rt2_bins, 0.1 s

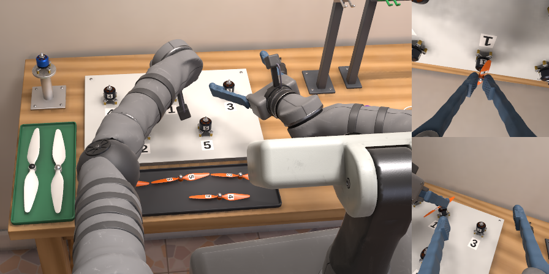R 787 -96 124, 92 28 -29, 35 -90 26, 124. L 856 51 76, 69 -6 -72, 9 100 0, 10. Camera -324 252 1096, 68 -17 -71, -20 -98 4

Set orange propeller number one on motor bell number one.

0 128 128 128 128 128 128 0 128 128 127 127 129 127 245
